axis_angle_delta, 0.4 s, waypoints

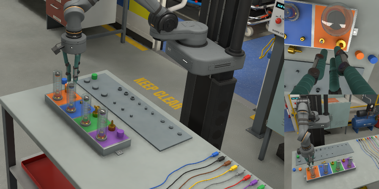R 624 -29 106, -1 0 -100, 86 -52 -1, 19. Base. Camera 1232 1496 990, -46 -74 -50, -87 48 9

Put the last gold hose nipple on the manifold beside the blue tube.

position: -1.1 1.6 -0.4; rotation: 0.00 0.00 1.00 31.0
base: 0.0 0.0 0.0
